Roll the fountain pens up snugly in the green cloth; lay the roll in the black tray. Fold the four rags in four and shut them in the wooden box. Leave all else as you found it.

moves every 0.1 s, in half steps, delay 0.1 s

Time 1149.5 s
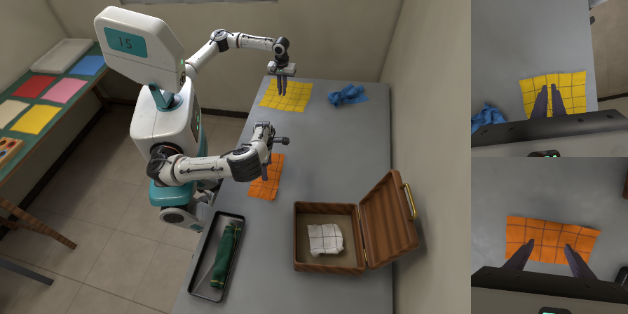C551 R501762432500600500475500403079e488658367 L528743539500600500407500536010e458675568

R500518500
R500514500
R500510500
R500506500
R500504500500500500490 L500500500
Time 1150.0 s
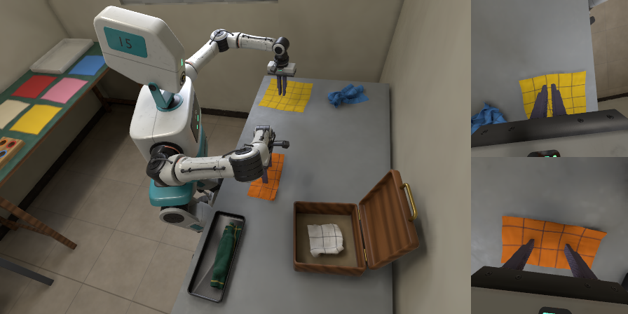C551 R501766432500600500475500403079e489661368 L528743539500600500407500536010e458675568

hold
hold
hold
hold
hold
R500504498500500500491
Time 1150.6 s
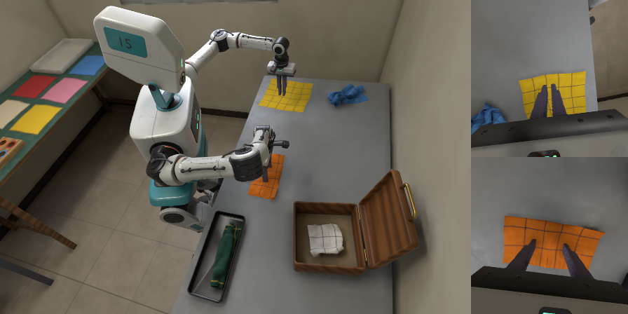C551 R501766432500600500475500403070e489661368 L528743539500600500407500536010e458675568

hold
hold
hold
R500504500500500500490
hold
hold
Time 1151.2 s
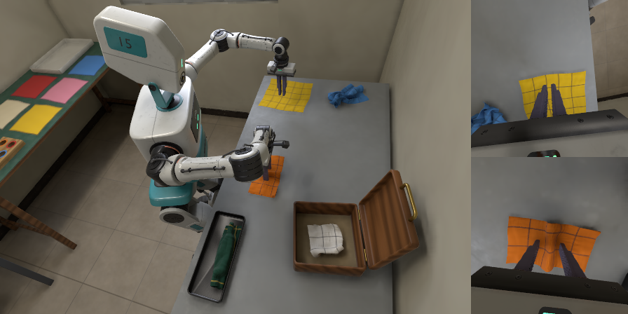C551 R501766432500600500475500403051e489661368 L528743539500600500407500536010e458675568

hold
R498504498500500500491
hold
hold
hold
R498504500500500500490
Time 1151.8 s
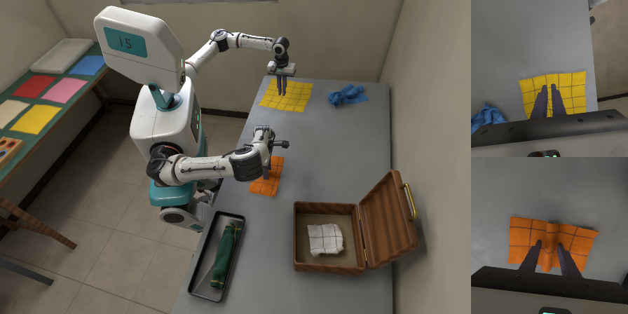C551 R501766432500600500475500403042e489661368 L528743539500600500407500536010e458675568

hold
hold
hold
R500504498500500502491
hold
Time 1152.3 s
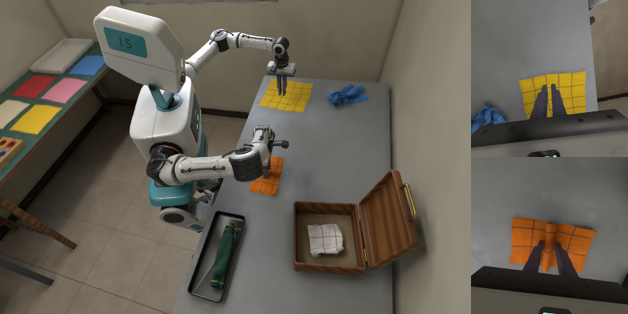C551 R501766432500600500475500403024e489660368 L528743539500600500407500536010e458675568

hold
hold
R500504500500502500490
hold
R498504498500500500500
hold
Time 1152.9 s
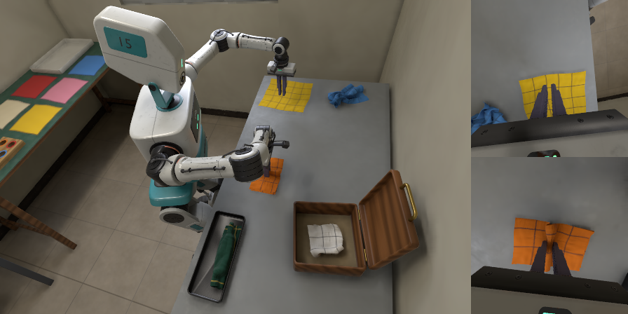C551 R501766432500600500475500403015e489661368 L528743539500600500407500536010e458675568

R500504500500500500492
hold
hold
hold
R498504498500500500494
hold
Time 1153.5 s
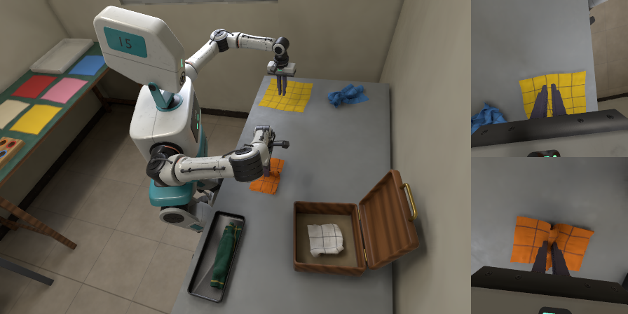C551 R501766432500600500475500403011e489661368 L528743539500600500407500536010e458675568

hold
hold
R500504500500500502514
hold
hold
R498504498
